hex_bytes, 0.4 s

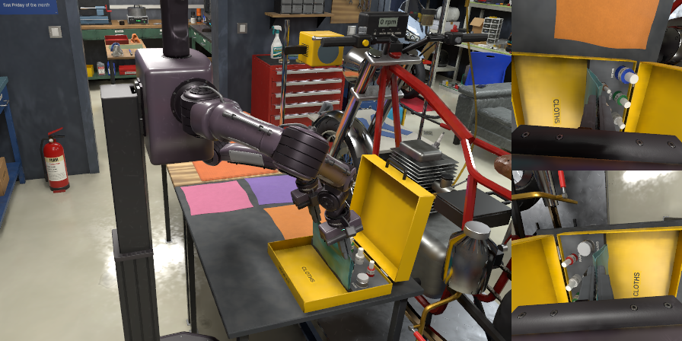R 278 754 1073, 29 95 10, -90 31 -30, 3. L 215 753 1266, 29 95 10, 90 -31 30, 2. Base. Camera 897, 1 42 91, 100 -2 0

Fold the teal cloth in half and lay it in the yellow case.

80582D8BC800800800F337FF7D68BB800800800FFF800800800
